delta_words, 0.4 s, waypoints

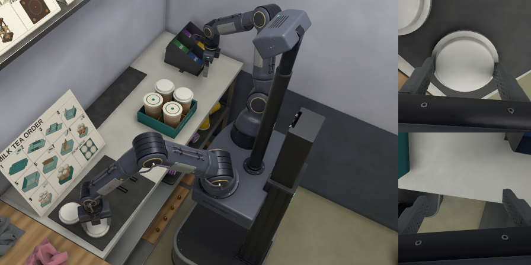R 165 1398 1548, 0 100 0, 23 0 97, 101. L -254 1531 778, 0 100 0, 96 0 28, 78. Base. Camera 1564, 7 77 63, 100 -9 0

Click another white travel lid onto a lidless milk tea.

R away 1 tipaway 0 L right 7 up 71 away 38 tipaway 0 close 10 B500500500
